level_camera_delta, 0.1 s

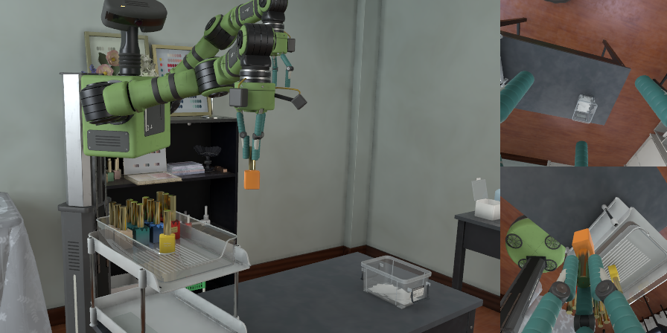R 8 151 1027, -1 100 0, 38 0 -93, 13. L 59 18 1415, 0 100 0, 21 0 98, 102. Camera 520, 0 17 99, 100 -2 0

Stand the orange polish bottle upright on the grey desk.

R550511544500513499494 L500500500
